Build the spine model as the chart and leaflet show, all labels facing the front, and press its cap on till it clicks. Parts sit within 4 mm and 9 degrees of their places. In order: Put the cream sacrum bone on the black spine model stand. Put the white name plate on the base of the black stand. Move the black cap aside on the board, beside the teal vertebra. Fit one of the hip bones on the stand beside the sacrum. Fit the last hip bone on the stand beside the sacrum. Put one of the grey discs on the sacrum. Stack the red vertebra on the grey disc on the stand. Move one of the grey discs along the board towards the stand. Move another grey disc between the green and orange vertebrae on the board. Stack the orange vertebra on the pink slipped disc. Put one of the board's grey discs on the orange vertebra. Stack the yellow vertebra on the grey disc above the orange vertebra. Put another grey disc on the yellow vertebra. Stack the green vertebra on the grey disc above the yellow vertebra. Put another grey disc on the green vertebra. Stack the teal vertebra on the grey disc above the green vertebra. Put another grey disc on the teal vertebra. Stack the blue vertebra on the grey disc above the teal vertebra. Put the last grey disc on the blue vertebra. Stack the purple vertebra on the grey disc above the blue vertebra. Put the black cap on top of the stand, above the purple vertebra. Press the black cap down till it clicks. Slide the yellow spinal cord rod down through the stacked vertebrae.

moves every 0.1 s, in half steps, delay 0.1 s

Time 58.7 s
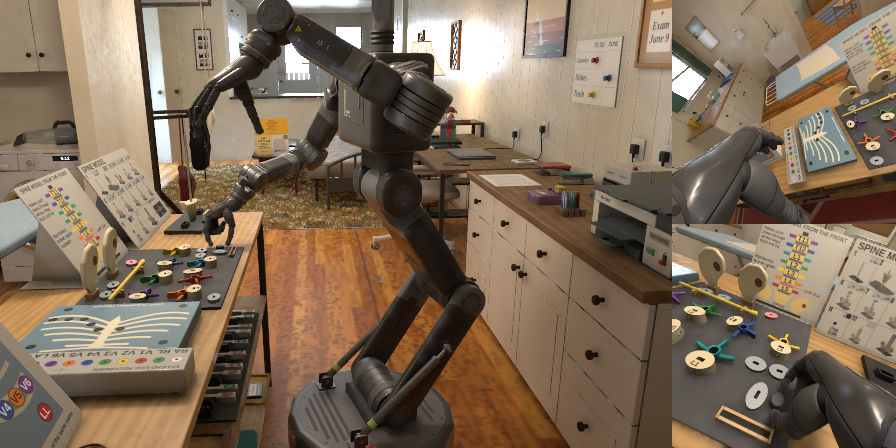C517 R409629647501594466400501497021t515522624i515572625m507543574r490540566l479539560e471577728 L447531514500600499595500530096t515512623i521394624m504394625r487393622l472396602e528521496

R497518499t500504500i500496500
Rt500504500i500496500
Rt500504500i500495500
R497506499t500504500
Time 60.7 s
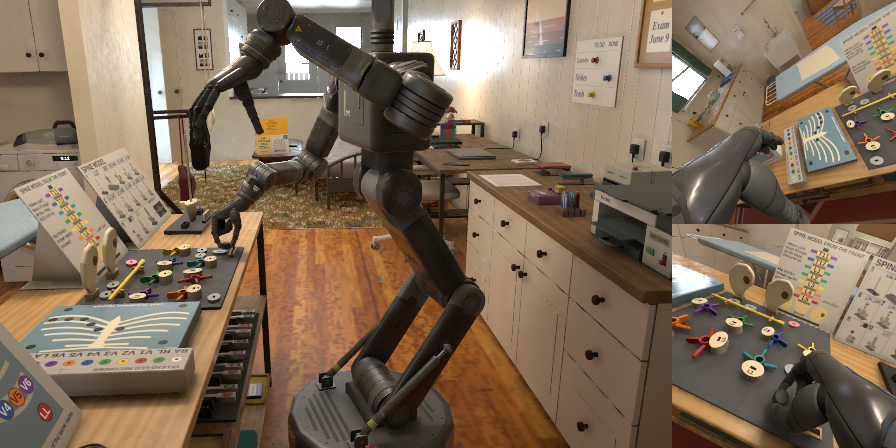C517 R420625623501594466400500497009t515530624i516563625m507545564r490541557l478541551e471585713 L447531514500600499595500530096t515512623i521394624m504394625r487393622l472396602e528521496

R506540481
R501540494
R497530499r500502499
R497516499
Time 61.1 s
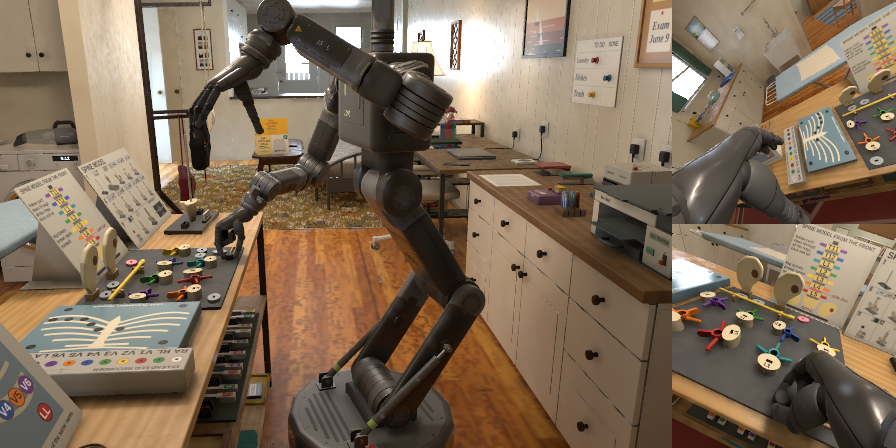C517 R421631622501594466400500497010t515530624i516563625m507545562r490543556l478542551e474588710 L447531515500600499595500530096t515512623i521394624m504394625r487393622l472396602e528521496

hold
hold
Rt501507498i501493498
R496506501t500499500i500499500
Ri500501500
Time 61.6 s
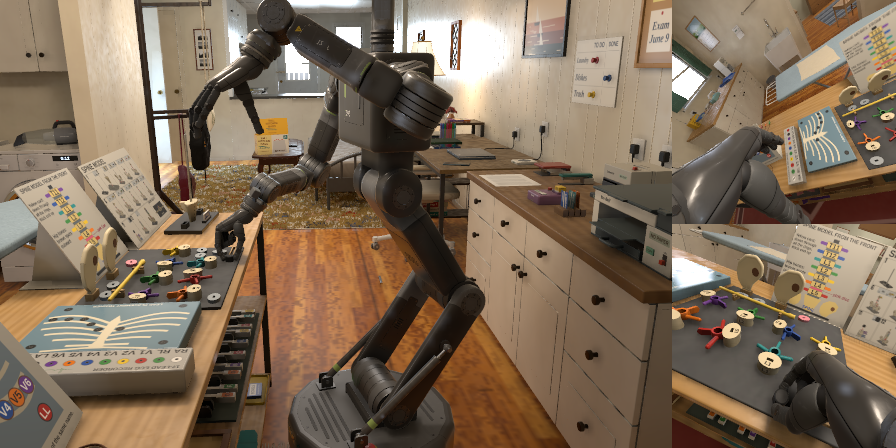C517 R421631622501594466400500497010t515529624i516564625m507545562r490543556l478542551e474588710 L447531514500600499595500530096t515512623i521394624m504394625r487393622l472396602e528521496

Rt500498500i500501500
Rt500498500i500502500
Rt500497500i500502500
Rt500492500i500507500m500499504r500500503l500499503
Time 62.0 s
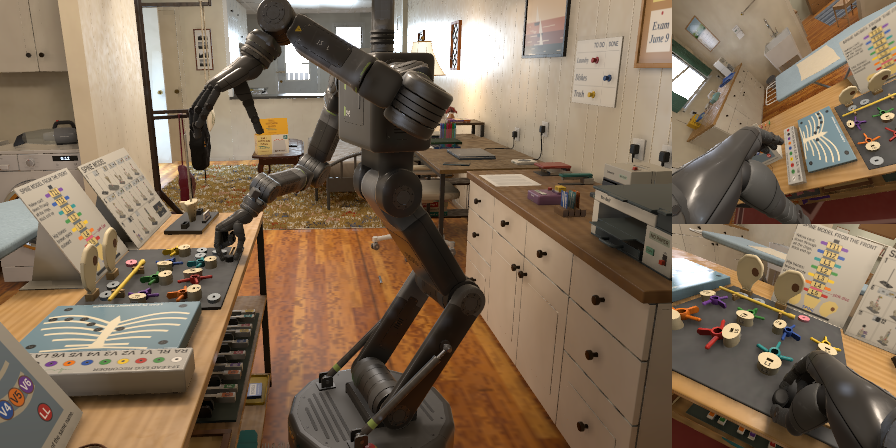C517 R421631622501594466400500497014t515527624i516566625m507545562r490543556l478542551e474588710 L447531514500600499595500530096t515512623i521394624m504394625r487393622l472396602e528521496

Rt500491500i500506500m500499506r500498506
Rt500492500m499500507r500496505l501498506
Rt500497500m499500506r500498505
Rt500501500m500500506r500501503l500500503
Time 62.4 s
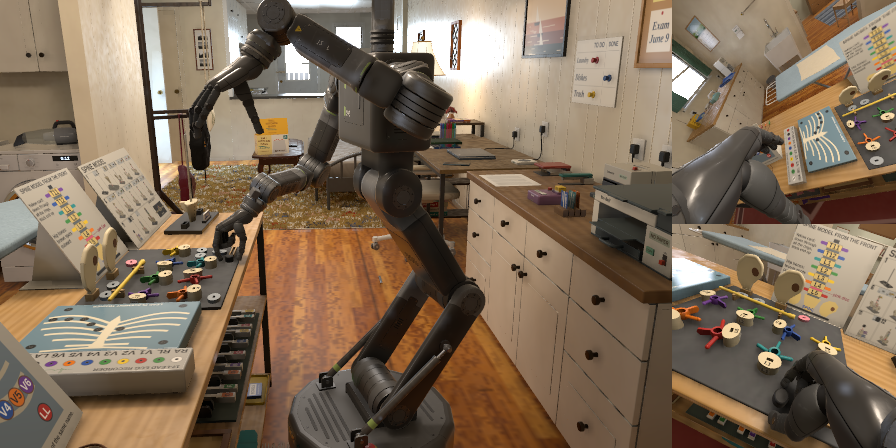C517 R421631622501594466400500497025t515519624i516572625m506544570r490540562l479540556e474588710 L447531514500600499595500530096t515512623i521394624m504394625r487393622l472396602e528521496

R497502499m500500502r500501503l500500502
R497500499t500502500m500500502r500500502l500500502
R496496501m500500501
R496492501r500499501
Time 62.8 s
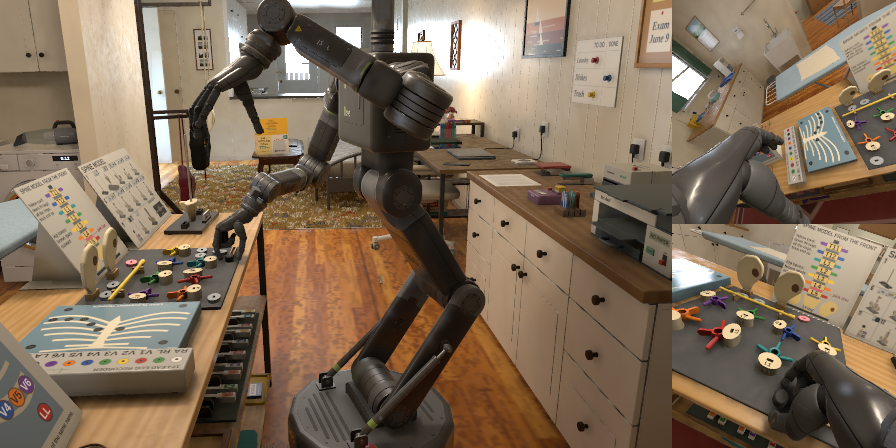C517 R421630622501594466400500497023t515521624i516572625m506544573r490541565l478540559e474587710 L447531514500600499595500530096t515512623i521394624m504394625r487393622l472396602e528521496

R496488501m500500501r500499501
R497488499
R497492499r500500501
R497496499
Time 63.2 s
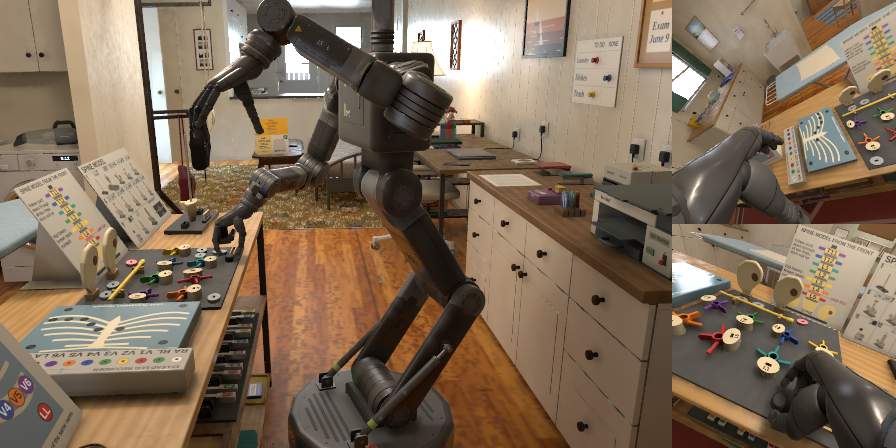C517 R421627622501594466400500497022t515521624i516572625m506544574r490540566l478540559e473587710 L447531514500600499595500530096t515512623i521394624m504394625r487393622l472396602e528521496

hold
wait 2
Rt500499500i500502500m500500501
Rt500493502i501510502m499501510
Rt500481502i502518502m498514535
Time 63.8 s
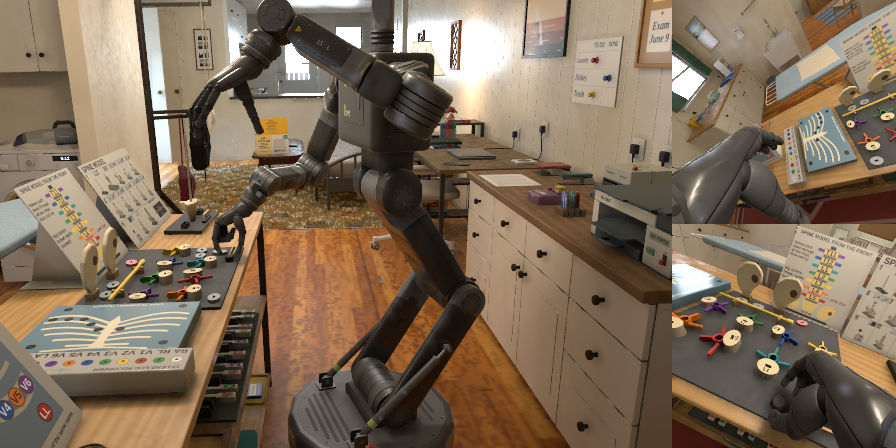C517 R421626622501594466400500497030t515517625i516579627m506543580r490540566l478540559e473587710 L447531514500600499595500530096t515512623i521394624m504394625r487393622l472396602e528521496

Rt500473500i504524500m498537547
Rt500475497i507523497m499557539
Rm502545518
Rt500493498i504508498m502527502
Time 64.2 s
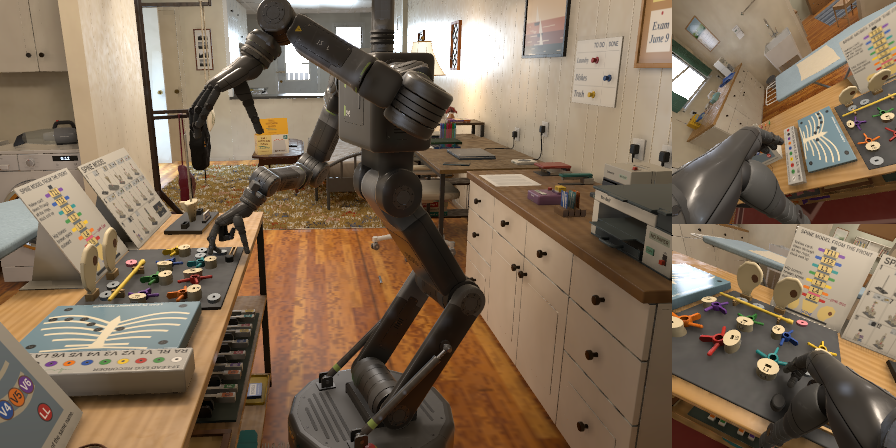C517 R421626622501594466400500497093t515491624i522603625m505594626r490540566l478540559e473587710 L447531514500600499595500530096t515512623i521394624m504394625r487393622l472396602e528521496

Rt500497499m502512499
hold
hold
hold
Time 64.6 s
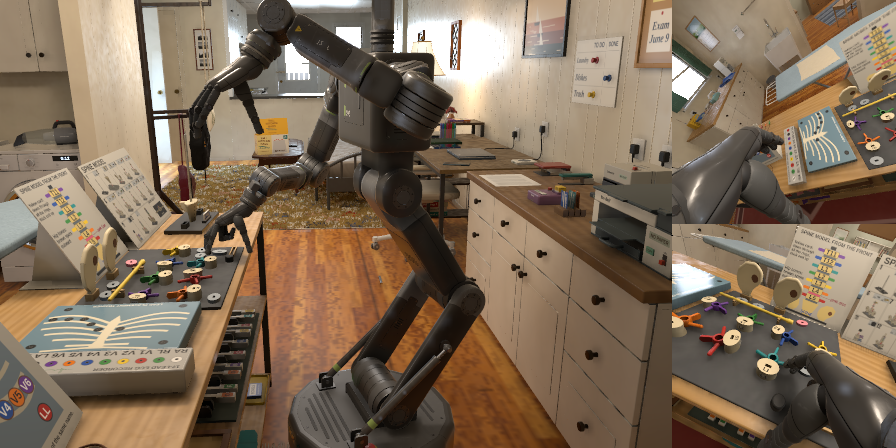C517 R421626622501594466400500497096t515488623i524606624m506606625r490540566l478540559e473587710 L447531514500600499595500530096t515512623i521394624m504394625r487393622l472396602e528521496

R490500500t500510501i500495501m500493500
R482490498t500516501i500489501m500488500
R461472493t500515501i500488501m500488500
R439450486497500499500t500513500i500488500m500488500e471486501
R417430482t500513500i500489500m500488500e451478493
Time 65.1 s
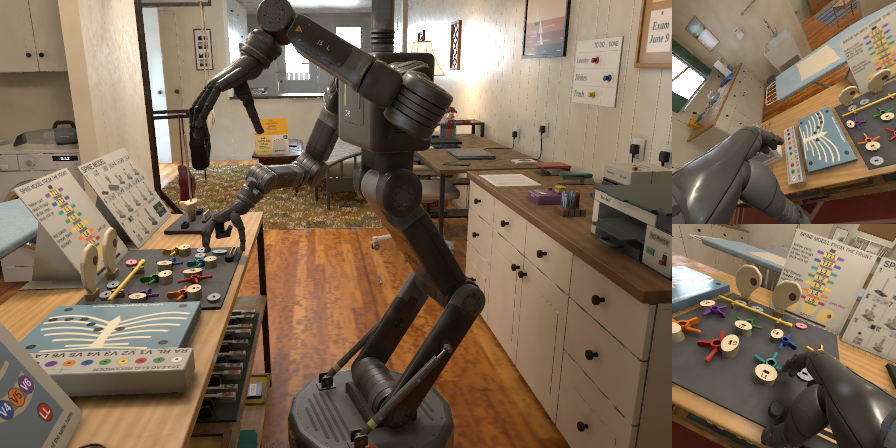C517 R416621620501594465400500497076t515503624i523594626m506594625r490540566l478540559e467585708 L447531514500600499595500530096t515512623i521394624m504394625r487393622l472396602e528521496

R403420480497500499500t500514500i500489500m500488500e443474484
R395416475496500501500t500514500i500489500m500488500e441470478
R391422473496500501500t500511500i500488500m500488500e440466473
R381430473496500501500t500509500i500488500m500488500
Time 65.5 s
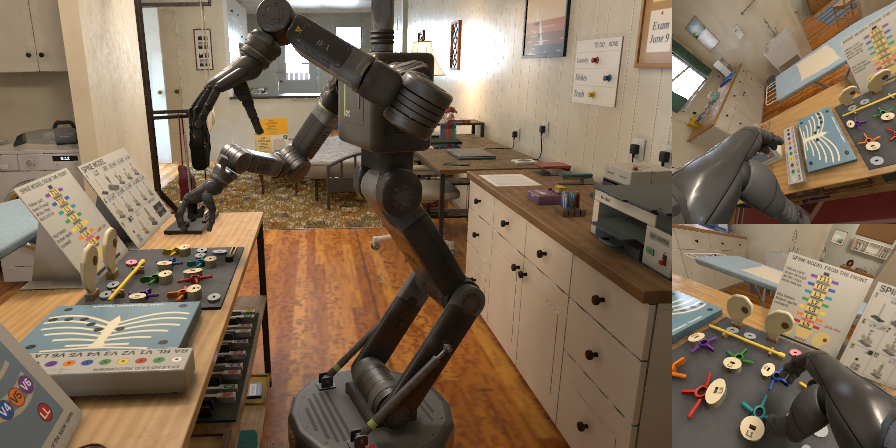C517 R396603615501593463400500497046t515519624i523580626m506579625r490540566l478540559e451578699 L447531514500600499595500530096t515512623i521394624m504394625r487393622l472396602e528521496

R374446473494500499500t500503500i500488500m500490500
R367466470t500502499i500498499m500498499r500500499
R363484468496502501500t500499500i500498500m500499500r499500500
R370500471t500500499i500498500m500499500r499500500
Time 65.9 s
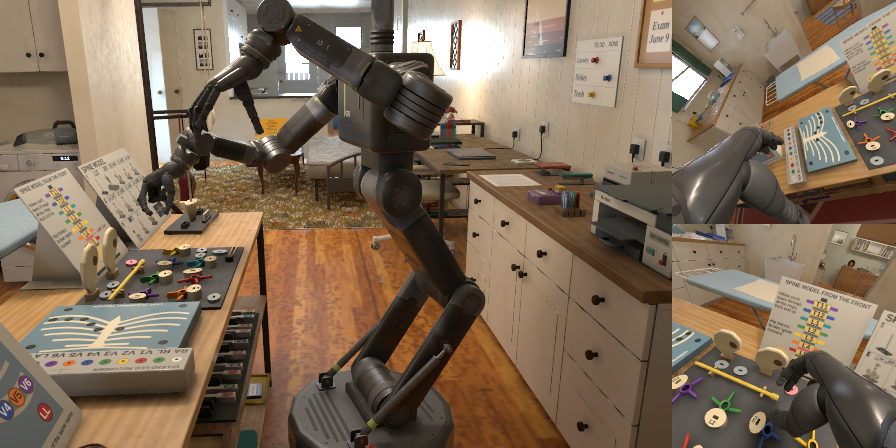C517 R370592609502592460400501497030t515525624i523570625m506569625r490540566l478540559e438567684 L447531514500600499595500530096t515512623i521394624m504394625r487393622l472396602e528521496

R382516477497502499500t500505499i500494499m500496499r500500499l501500499
R407526489499504498500t500501500i500498500m500499500r501500500l501499500
R431530499t500501500i500499500m500499500
R454532510503506498500t500505500i500498500m500498500r500500499l500500499
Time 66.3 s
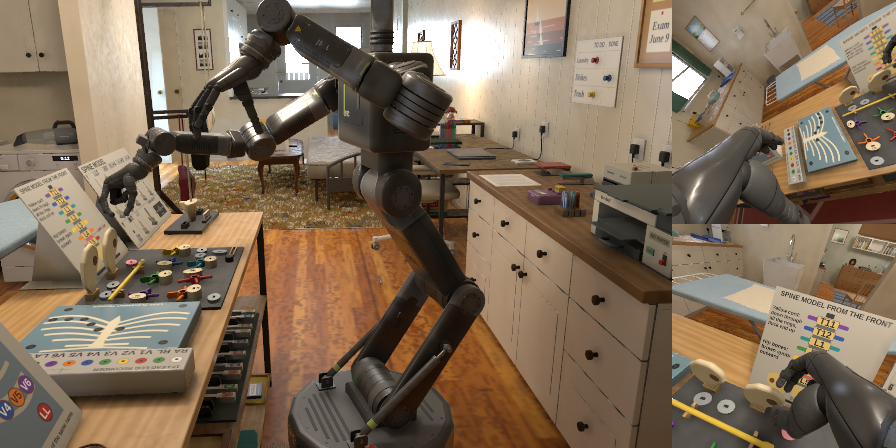C517 R349593604502591458400500497026t515526624i524567625m506567625r490540566l479539559e431555671 L447531514500600499595500530096t515512623i521394624m504394625r487393622l472396602e528521496

R469530512t500498500i500501500m500501500r499500500l500500501
R479528512502504496500t500504500i500498500m500498500r500500499l500501500
R482526510t500498501i500502501m500501501r500500501l500500501
hold
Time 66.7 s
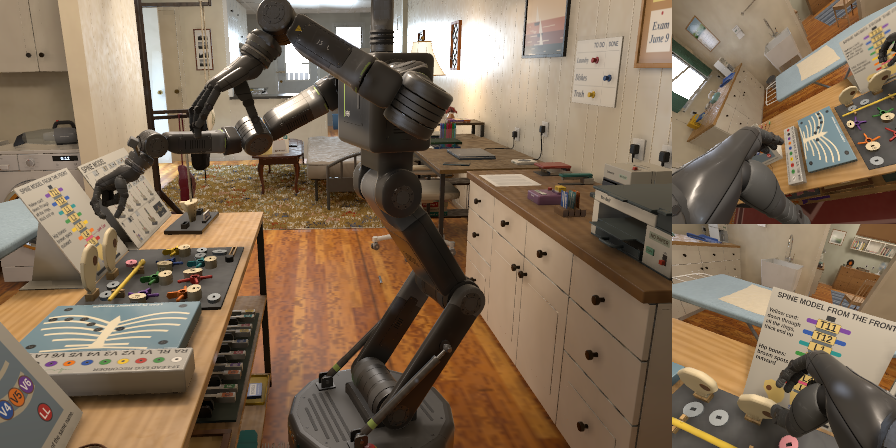C517 R347594605501591458400500498023t515528624i524566625m506566625r490540565l479539559e431554669 L447531514500600499595500530096t515512623i521394624m504394625r487393622l472396602e528521496

Ri500501500
hold
R485530503
R485540496501502494500
R485558486503502493500
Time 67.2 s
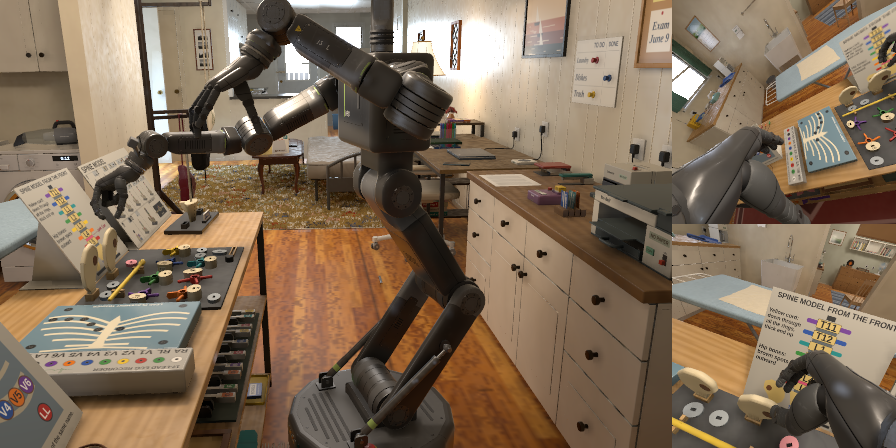C517 R348595603501591458400500498025t515527624i524566625m506567626r490540566l479539559e431553667 L447531514500600499595500530096t515512623i521394624m504394625r487393622l472396602e528521496

R484578484503502493500
R483590497504504492500
R481592518t500503500i500497500m500497500
R479584529t500506500i500495500m500494500
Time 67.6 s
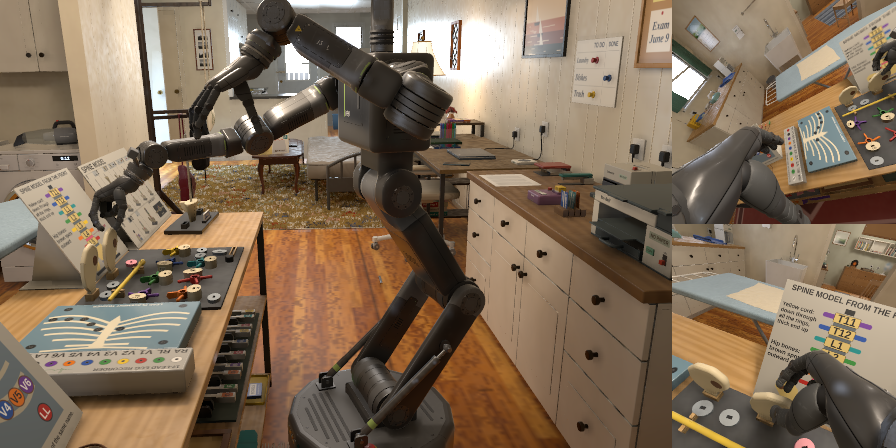C517 R348602598501591458400500496025t515527625i524566625m506567626r490540566l479539559e432552660 L447531514500600499595500530096t515512623i521394624m504394625r487393622l472396602e528521496

R479574529i500495500
Rt500505500i500495500m500494500
Rt500505500i500495500m500494500
Rt500505500i500495500m500494500
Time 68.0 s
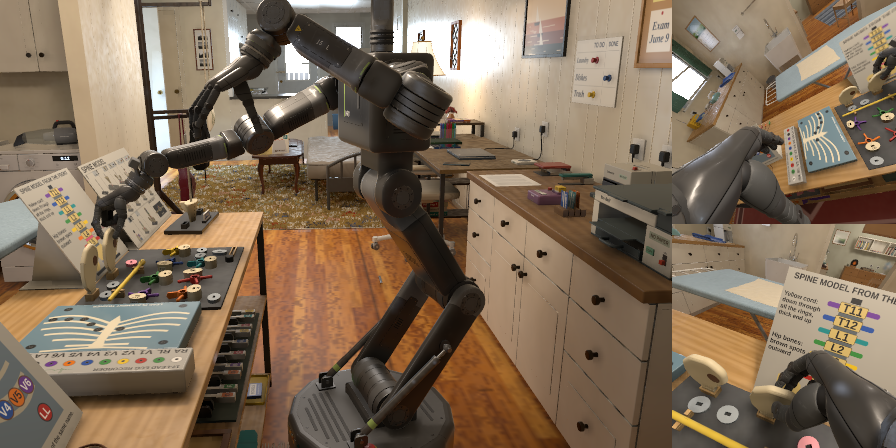C517 R348606598501590457400499496011t515534625i524560626m506559626r490540566l479539559e432552659 L447531514500600499595500530096t515512623i521394624m504394625r487393622l472396602e528521496

Rt500505500i500495500m500494500
Rt500500499m500499500
Rt501510496i499496498m499495497r500500499l500500499
Rt502521492i498492496m499491495r500500497l500500497
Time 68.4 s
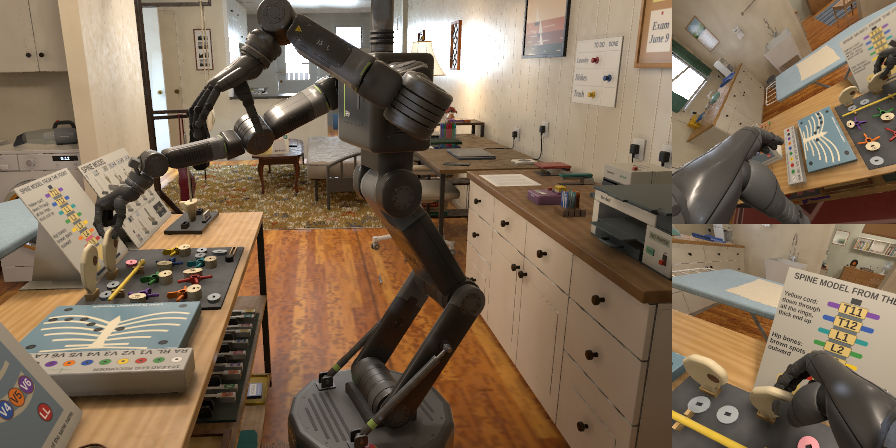C517 R348606598501590457400499496007t515534625i524556626m506556626r490540566l479539559e432552659 L447531514500600499595500530096t515512623i521394624m504394625r487393622l472396602e528521496

Rt503528488i498489495m499488493l501500497
Rr500500497
Rt503525490r500500497l501501498
R480548524l501500498
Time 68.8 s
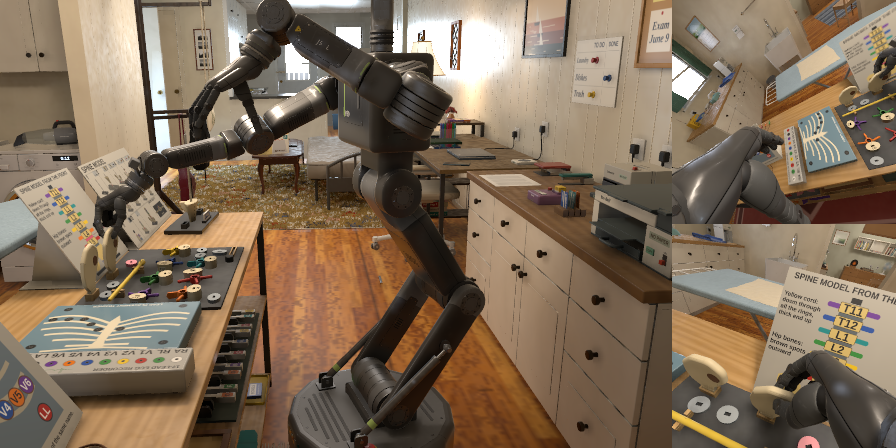C517 R348606598501590457400499496005t515537624i524556625m506556625r490540563l479539557e432552659 L447531514500600499595500530096t515512623i521394624m504394625r487393622l472396602e528521496

R480544521m499488494r500500497l500500498
R479544519r500500497l500500498
hold
R479546522i497488495r500501498l500501498
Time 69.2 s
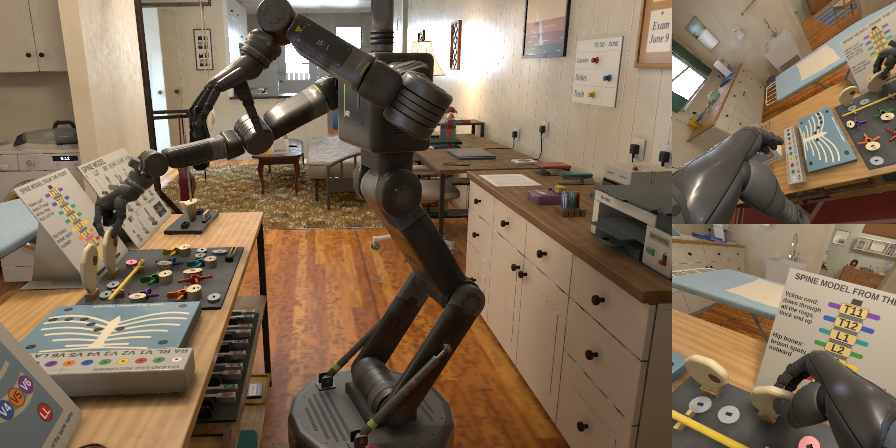C517 R348606597501591458400499496005t515537624i524556625m506556625r490540559l479540554e432551658 L447531514500600499595500530096t515512623i521394624m504394625r487393622l472396602e528521496

hold
hold
R478540525r499501498l500501499
R478528525
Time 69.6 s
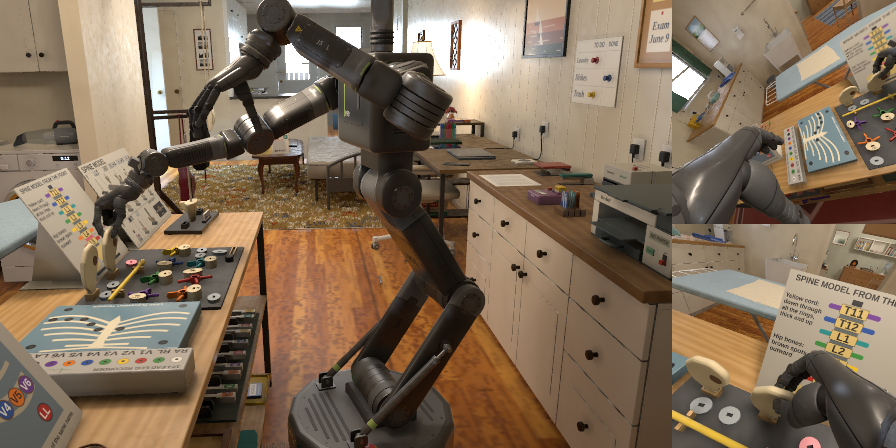C517 R348605597501591458400499496005t515537624i524556625m506556625r490541558l479541552e432551659 L447531514500600499595500530096t515512623i521394624m504394625r487393622l472396602e528521496

R479502522504504492500
R482478520r500502499l500501499e499532569
R492464530501502494500e501540589
R504460548501500497500
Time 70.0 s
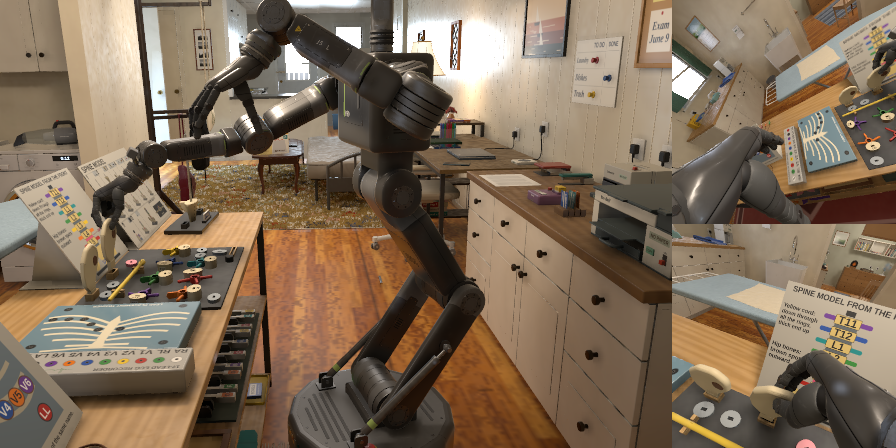C517 R348596598501591458400500496005t515537624i524556625m506556625r490542556l478542551e431553665 L447531514500600499595500530096t515512623i521394624m504394625r487393622l472396602e528521496

R519464577499498498500
R530470603
R537480620
R537490623500500500500
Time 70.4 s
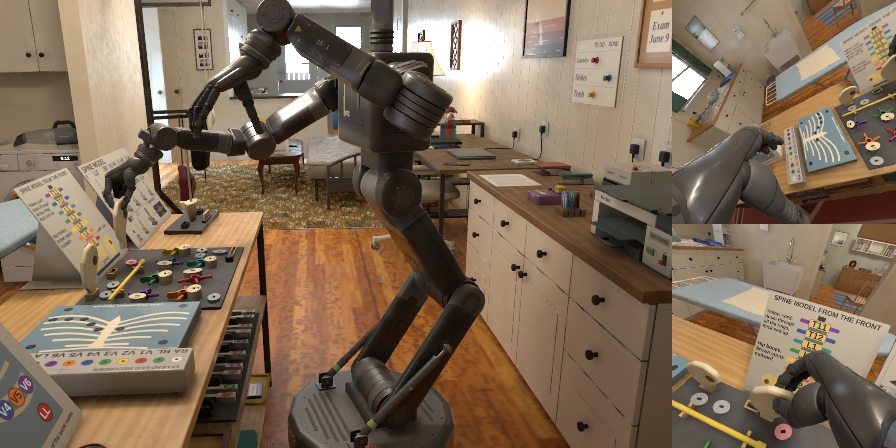C517 R356588619501590457400500496005t515537624i524556625m506556625r490543556l478542551e435562689 L447531515500600499595500530096t515512623i521394624m504394625r487393622l472396602e528521496

R537492623e553524650
R538492625499500498500e558510650
R537492623e565498642
R535492624499500498500e571488638
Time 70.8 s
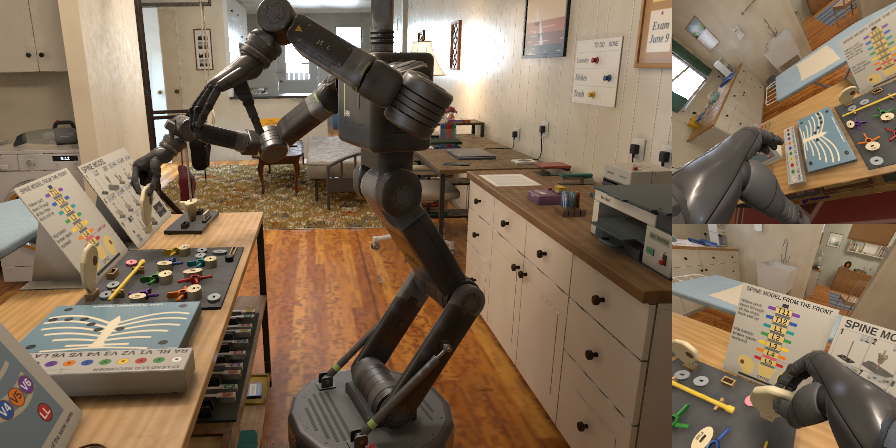C517 R364586642501591457400499497005t515537624i524556625m506556625r490543556l478542551e444565714 L447531514500600499595500530096t515512623i521394624m504394625r487393622l472396602e528521496

R535490627499502498500e577474639
R536492626
R533490625
R532492626500502500500
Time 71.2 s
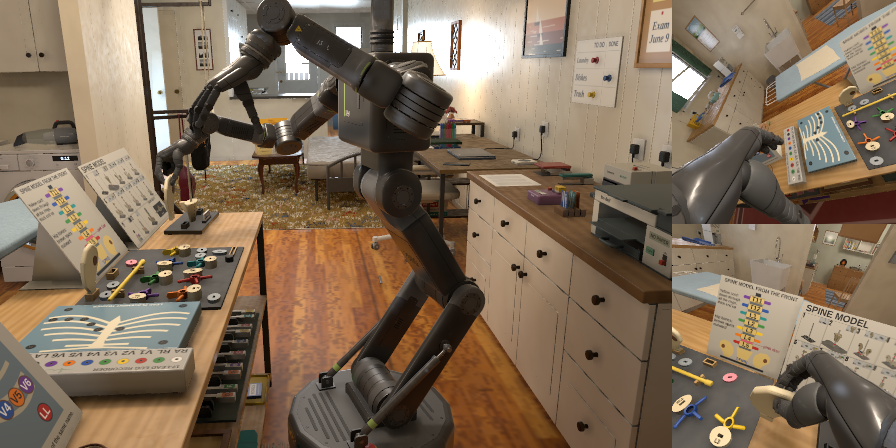C517 R374584669501590457400500498005t515537624i524556625m506556625r490543556l478542551e456559736 L447531515500600499595500530096t515512623i521394624m504394625r487393622l472396602e528521496

R531492625500504500500
R527492620
R512478599497502502500e589406587
R517498573499500498500e584454554
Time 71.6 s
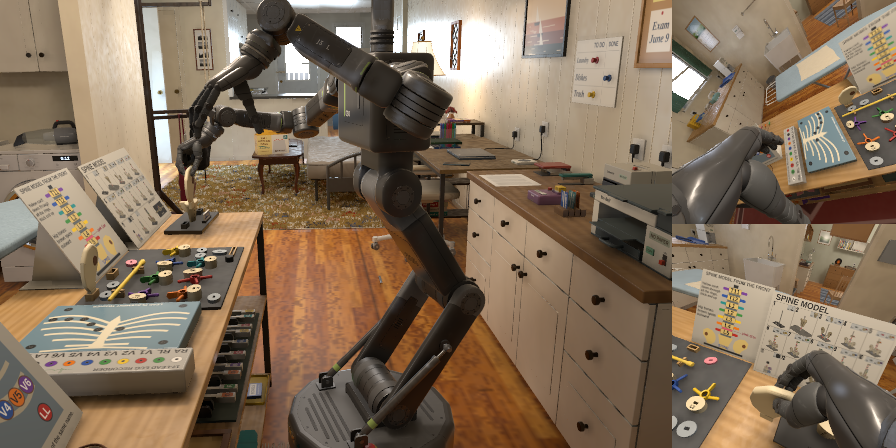C517 R382582695500590457400500500005t515537624i524556625m506556625r490543556l478542551e470546753 L447530515500600499595500530096t515512623i521394624m504394625r487393622l472396602e528521496

R521512566502498496500e586490536
R512494587500500500500t502524490e590502528
R519502611e595512522
R510514622501500497500e582528509
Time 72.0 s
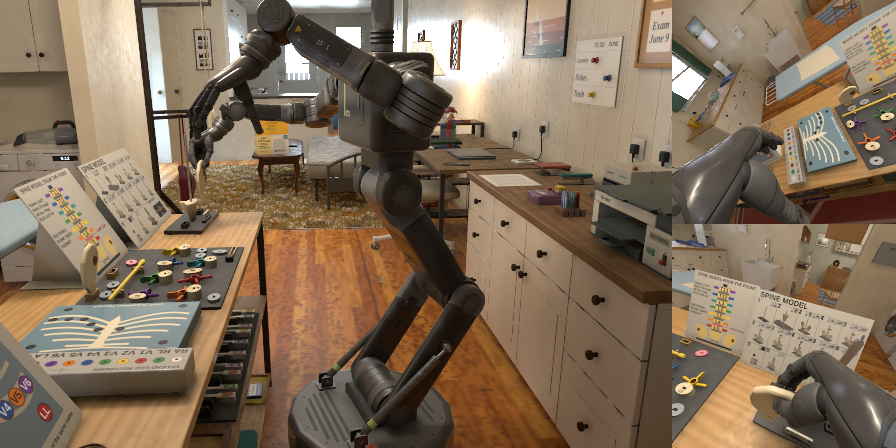C517 R388580716500590457400500500005t515537624i524556625m506556625r490543556l478542551e481542758 L447531515500600499595500530096t515512623i521394624m504394625r487393622l472396602e528521496

R492520625e558536499
R460534608499502498500e517528493
R429550591e477524484
R417552567500502500500
